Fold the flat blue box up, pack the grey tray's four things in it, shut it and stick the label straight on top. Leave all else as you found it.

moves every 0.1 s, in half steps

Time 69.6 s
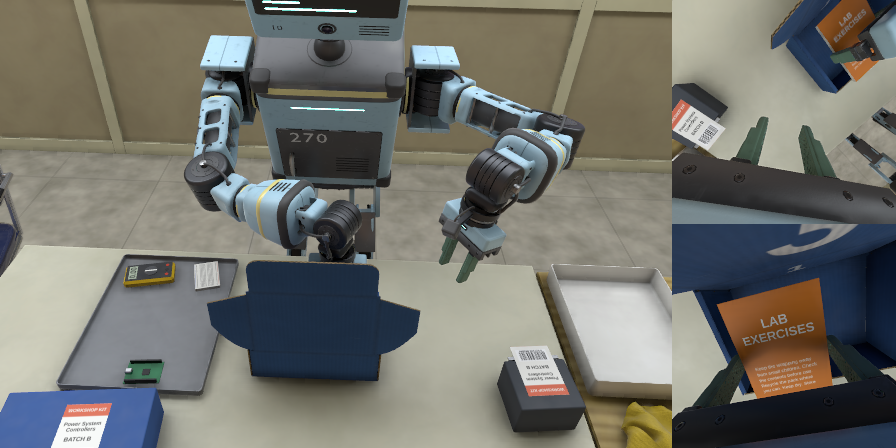C538 R502705440500600500400500505102e438656483 L556673433483598501449490585040e613636491

hold
hold
R499534491
R498566482
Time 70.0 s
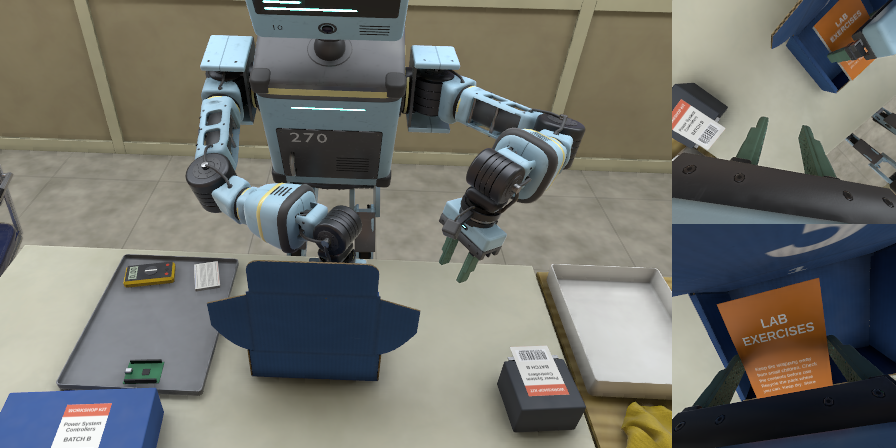C538 R501710438500600500400500505102e438657483 L556673433483598501449490585040e613636491

R499580487
R500576494e512528509
R500572500e510526508
R500564500
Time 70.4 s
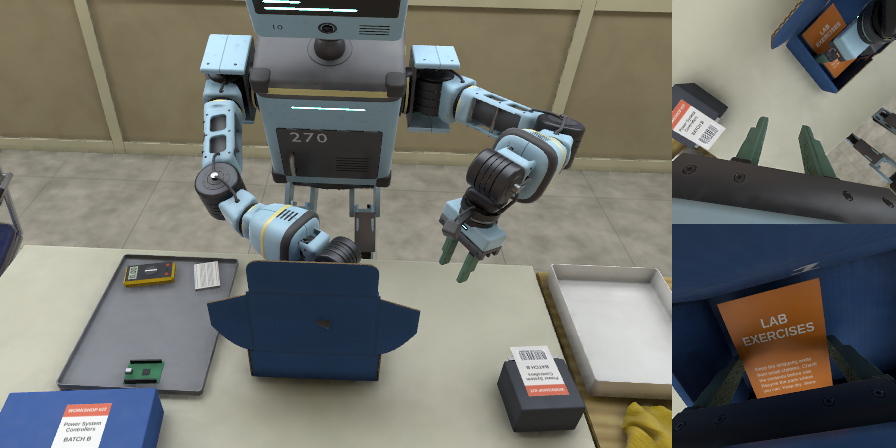C538 R502726437500600500400500505102e441664485 L556673433483598501449490585040e613635491

R500548500
R501526498
R500512500
hold
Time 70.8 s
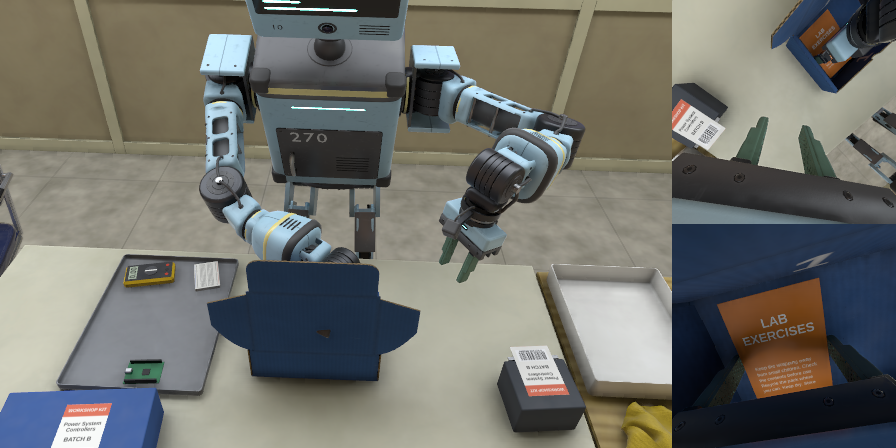C538 R502731437500600499400500505102e443667486 L556673433483598501449490585040e613635491

hold
hold
R500500500500500500500
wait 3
R500500500500500500510
hold
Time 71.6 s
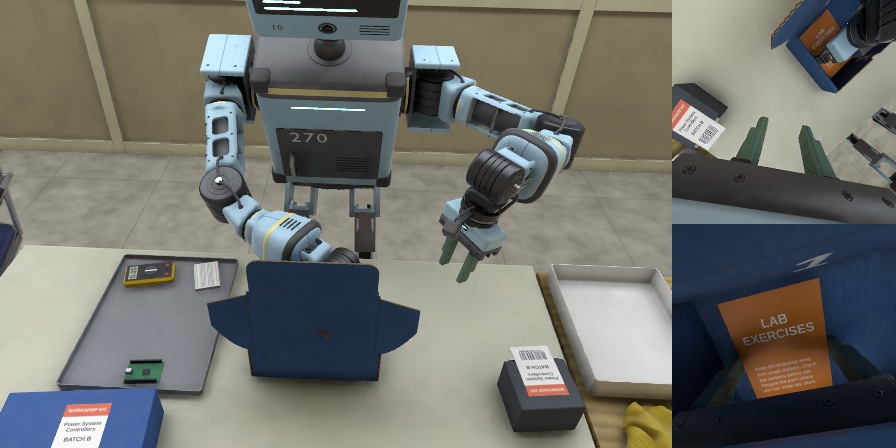C538 R502731437500600500400500505109e443667486 L556673433483598501449490585040e613636491

hold
hold
R500482500
R500434504501500498500
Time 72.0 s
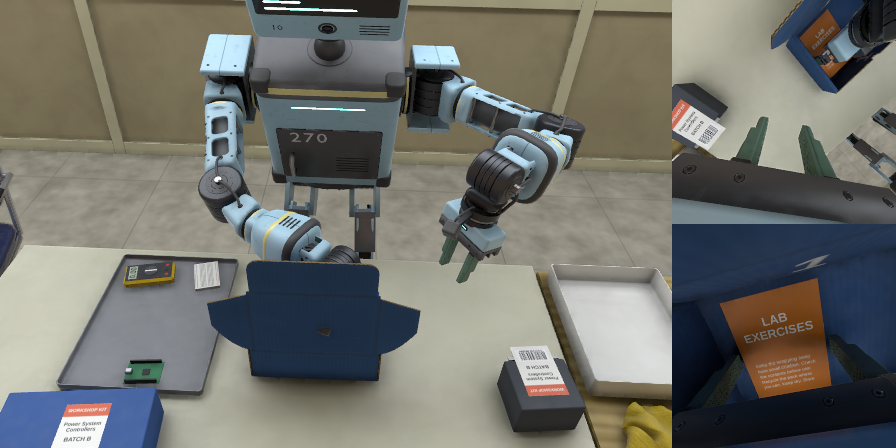C538 R502730437500600500400500505110e443666486 L556673433483598501449490585040e613636491

R500392506
R497376508
R479390509502504501471e469448486
R438424511502514501500e433466492
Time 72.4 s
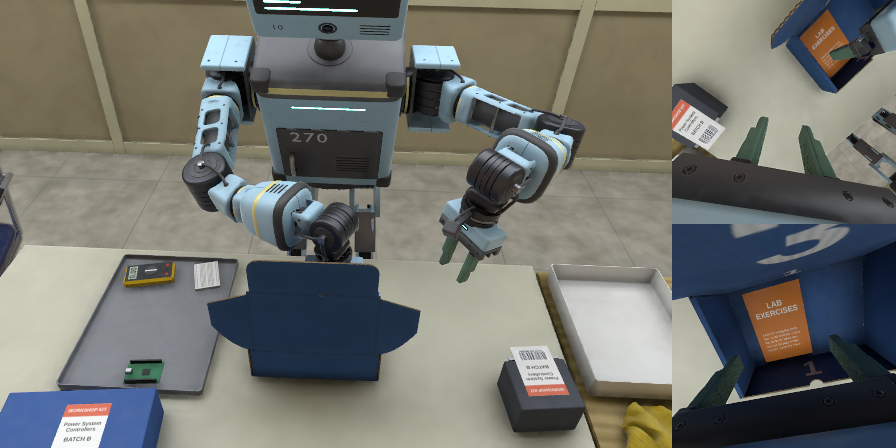C538 R498704439500600500400500507102e437656483 L556673433482598501449490585040e613635491

R401462515500522500500e401492504
R379488515500526500500e386508515
R375498516502526501500e387510524
R374504518502526501500e389512534
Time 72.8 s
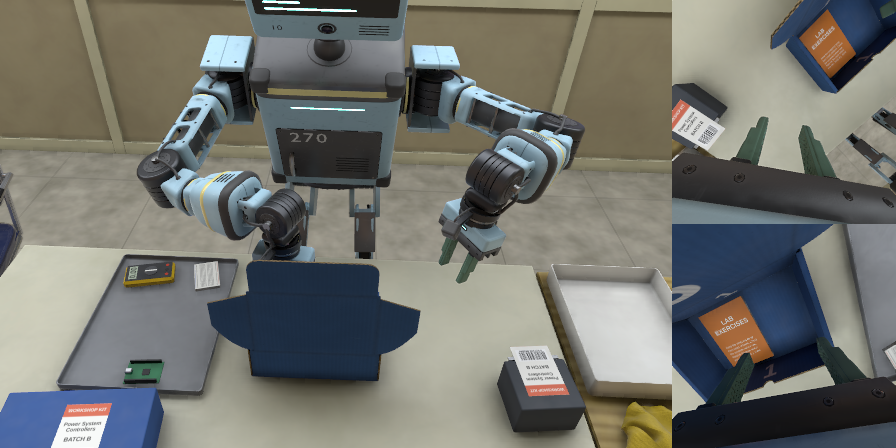C538 R473701443500600500403500526081e413656486 L556673433483598501449490585040e613636491

R375502516500528500500e396508540
R375504516502528501500e402504547
R376502518502526501500e407500551
R375502520500528500500e408498558
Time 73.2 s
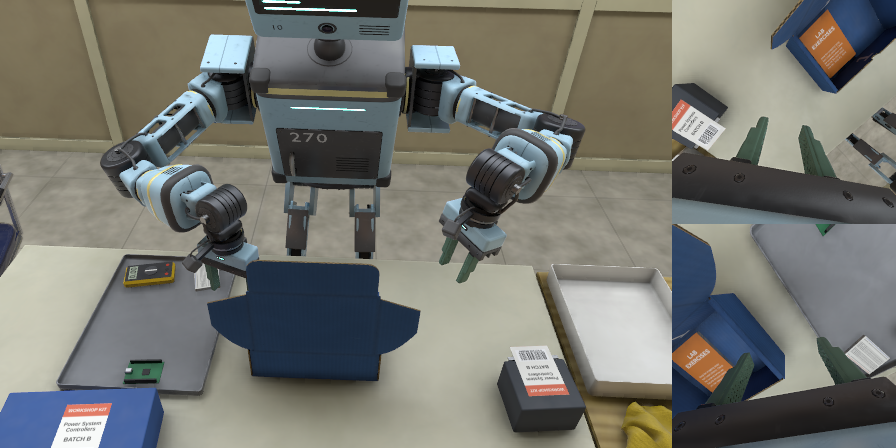C538 R446701447500600500411500545081e391657496 L556673433482598501449490585040e613636491

R379506528500532500500e414500564
R384506543500536500500e417498574
R392512561502542501500e420496584
R404514576502546501500
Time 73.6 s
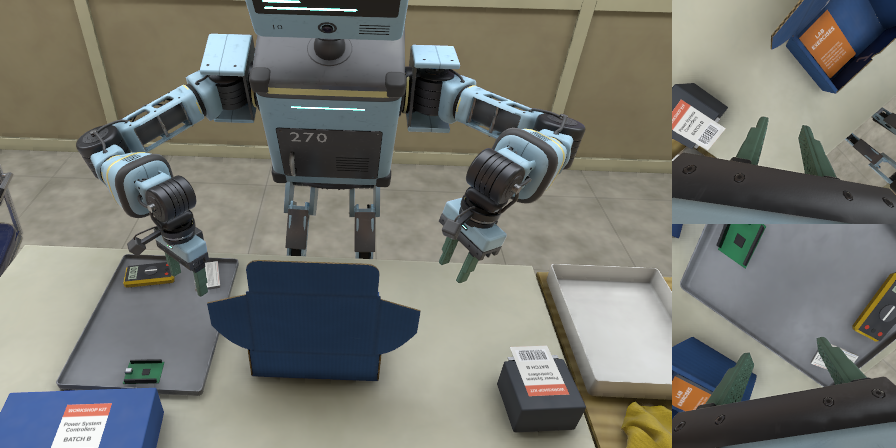C538 R424703455500600500425500566081e373657513 L556673433482598501449490585040e613635491

R411516585500550500500
R414516590500552500500
R414518590500552500500
R414518590502550501500
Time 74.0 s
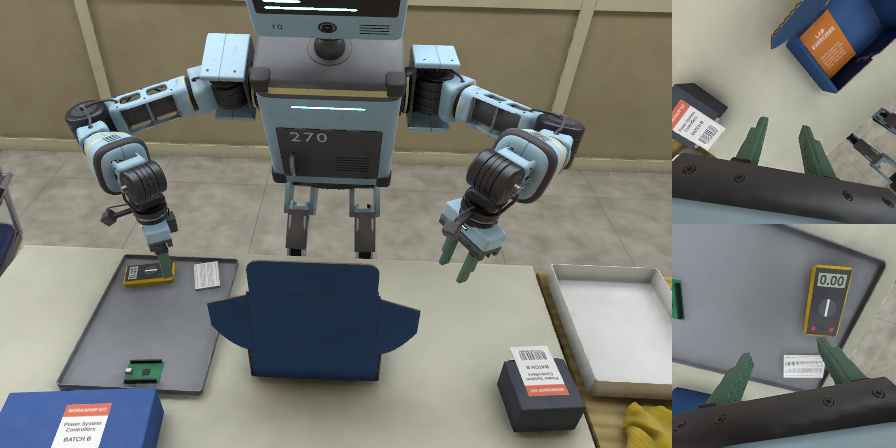C538 R403707477500600499460501592081e358653536 L556673433482598501449490585040e613635491

R420528584503546499500
R435556568501538498500
R456566545500526500500
R479540522
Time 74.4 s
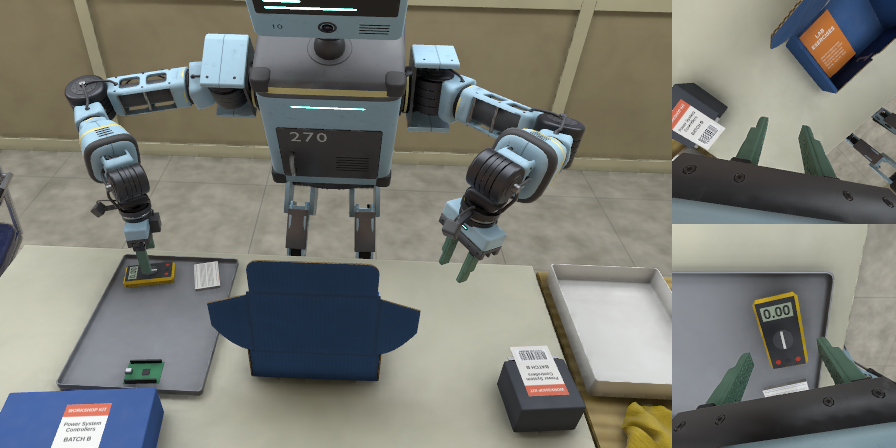C538 R391718490500600500483500599081e353646555 L556673433482598501449490585040e613635491

R494510504500504500500
R500500500
hold
R501508498
